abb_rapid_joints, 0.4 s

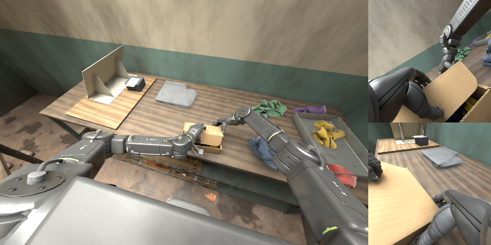R joints 59 16 -75 40 104 -59 -17, 567 -69 864, -52 27 -81, 74 61 -27, 81, tips 15 -15 102, 18 89 104, 4 89 105, -11 90 103, -24 88 86. L joints 40 36 -82 115 -17 -59 92, 477 14 935, 37 -30 -88, -90 12 -42, 56, tips 14 -5 104, 18 -73 105, 3 -73 105, -11 -73 102, -23 -75 91. Torso joints 826. Base. Head 15 53. Camera 124 19 1489, 59 15 -80, 25 -97 0
T_ROB_R: MoveAbsJ [58.8,16.2,-75.2,39.5,104.1,-58.9,-17.4], vmax, fine, tool0;
T_ROB_R: g_MoveTo 80.6;
T_ROB_R: Set_thumb [15.3,-15.4,101.5];
T_ROB_R: Set_index [17.8,88.7,104.3];
T_ROB_R: Set_middle [3.7,89.3,104.9];
T_ROB_R: Set_ring [-10.8,90.4,102.5];
T_ROB_R: Set_little [-23.6,88.0,85.6];
T_ROB_L: MoveAbsJ [40.1,36.1,-82.2,114.9,-16.6,-59.0,92.0], vmax, fine, tool0;
T_ROB_L: g_MoveTo 55.7;
T_ROB_L: Set_thumb [13.8,-4.6,104.4];
T_ROB_L: Set_index [17.6,-72.9,105.3];
T_ROB_L: Set_middle [3.2,-72.8,104.7];
T_ROB_L: Set_ring [-10.7,-73.3,102.0];
T_ROB_L: Set_little [-22.6,-74.9,91.3];
Set_torso [826.1];
Set_base [0.0,0.0,0.0];
Set_head [14.5,52.6];

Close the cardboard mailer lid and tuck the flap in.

T_ROB_R: MoveAbsJ [57.8,16.5,-74.8,40.1,104.2,-57.5,-18.3], vmax, fine, tool0;
T_ROB_R: g_MoveTo 76.5;
T_ROB_R: Set_thumb [6.2,4.6,105.5];
T_ROB_R: Set_index [18.5,87.5,105.1];
T_ROB_R: Set_middle [3.7,89.4,104.9];
T_ROB_R: Set_little [-23.9,88.2,85.6];
T_ROB_L: MoveAbsJ [40.9,32.3,-80.4,109.0,-7.2,-62.5,90.9], vmax, fine, tool0;
T_ROB_L: g_MoveTo 43.5;
T_ROB_L: Set_thumb [11.8,-6.6,104.4];
T_ROB_L: Set_middle [3.7,-72.0,105.0];
T_ROB_L: Set_ring [-10.6,-73.2,102.0];
T_ROB_L: Set_little [-22.6,-75.0,91.3];
Set_base [0.1,0.0,0.0];
